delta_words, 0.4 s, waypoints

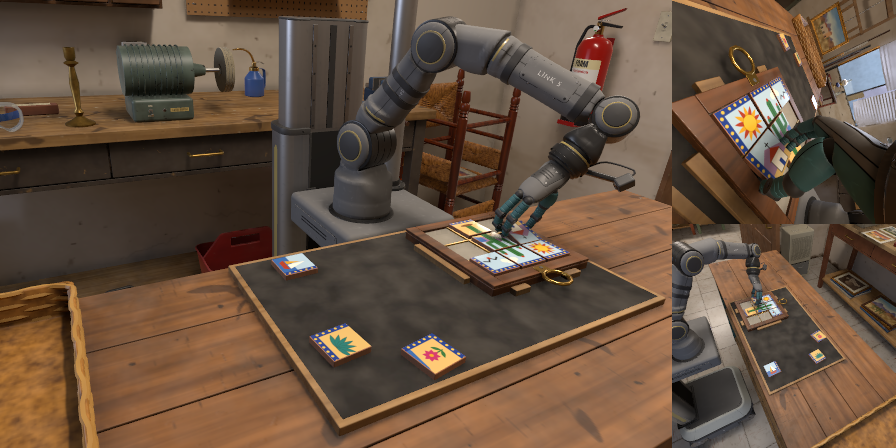R 323 323 749, -15 95 27, -88 -1 -47, 51, tips 12 8 105, 18 71 105, 3 72 105. Base. Camera 372, 2 41 91, 100 -5 0

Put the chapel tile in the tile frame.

R left 1 up 12 near 1 tipnear 1 open 11t501494500i500504500m500505500 B500500500
